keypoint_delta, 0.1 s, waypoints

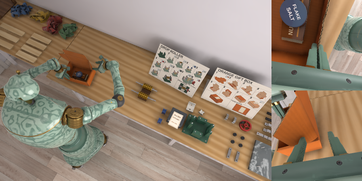R -353 1390 825, -79 53 31, 36 -1 93, 52. L -590 1461 753, 25 97 -7, -31 1 -95, 3. Base. Camera 1527, -2 92 40, 100 2 0

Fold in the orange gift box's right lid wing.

R457495518499500484495500495 L501503500499501502497501494 B500500500
